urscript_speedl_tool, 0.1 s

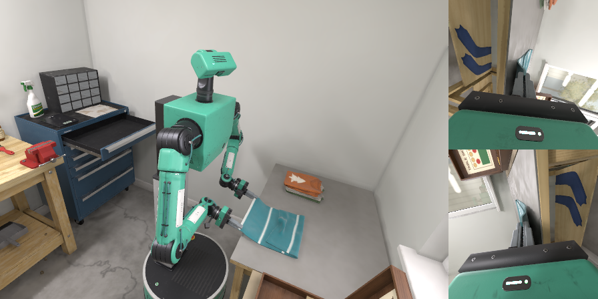R 172 896 870, 89 24 -39, -22 97 10, 3. L 280 897 1116, 89 24 -40, 22 -97 -9, 3. Base. Camera 1740, 5 47 88, 99 -10 0

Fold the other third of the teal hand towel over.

speedl(in_tool([0.003, -0.102, 0.021, -0.40, -0.04, -0.01]), a=5) # right
rq_move(254) # right
speedl(in_tool([-0.001, 0.099, 0.023, 0.41, 0.00, 0.02]), a=5) # left
rq_move(255) # left
set_base([0.000, 0.000, 0.00])
